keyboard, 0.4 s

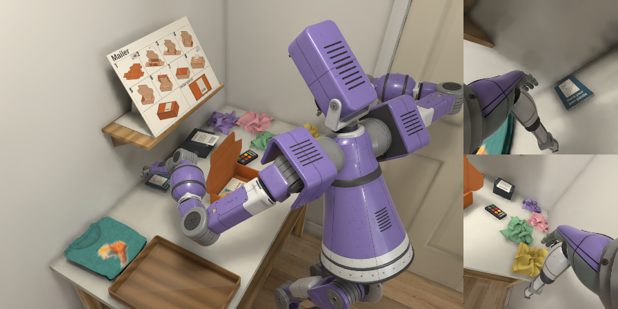R 439 876 1308, 1 100 1, -72 0 69, 96, tips 15 -13 123, 21 106 124, 4 106 125, -13 107 122. L -272 990 1022, -14 99 7, 89 15 -43, 96, tips 15 22 118, 21 -116 118, 4 -117 119, -12 -117 116. Base. Camera 1875, 0 64 77, 100 -1 0

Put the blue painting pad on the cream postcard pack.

L> a10 f32 w56 k2 q1 l4
